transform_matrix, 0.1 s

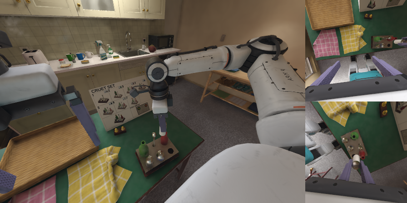R 356 -263 242, -9 -12 -99, 79 -62 0, 30. L 325 48 397, 0 0 -100, 0 -100 0, 128. Base. Head -35 37. Camera 141 -51 605, 65 -46 -60, -58 -81 0
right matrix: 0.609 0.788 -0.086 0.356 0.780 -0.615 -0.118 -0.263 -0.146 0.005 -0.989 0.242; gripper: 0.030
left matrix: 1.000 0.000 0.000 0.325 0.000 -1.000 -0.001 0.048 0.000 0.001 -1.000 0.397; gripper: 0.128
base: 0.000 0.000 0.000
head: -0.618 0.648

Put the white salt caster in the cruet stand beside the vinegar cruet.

right matrix: 0.623 0.778 -0.088 0.339 0.769 -0.629 -0.116 -0.276 -0.146 0.005 -0.989 0.192; gripper: 0.022
left matrix: 1.000 0.000 0.000 0.325 0.000 -1.000 0.000 0.048 0.000 0.000 -1.000 0.397
